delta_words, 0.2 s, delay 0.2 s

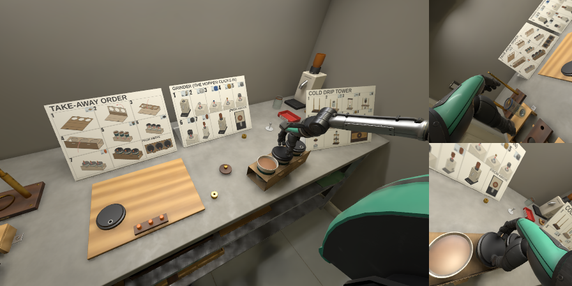R 305 451 524, 1 100 0, -7 0 100, 44, tips 15 18 124, 23 77 125, 6 77 125, -10 41 62, -21 40 56. L -534 330 80, -23 88 41, 6 43 -90, 96, tips 15 10 124, 21 -104 125, 4 -104 125, -12 -105 122, -28 -102 104. Base. Head -26 36. Camera 574, 2 64 77, 100 -4 0

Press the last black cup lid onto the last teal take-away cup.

R left 1 up 5 near 1 tipaway 0 open 5t500496500i500502500m500502500r500499504l500499504 L left 1 near 1 tipaway 0t500500500i500500500m500500500r500500500l500499499 B500500500 E500500
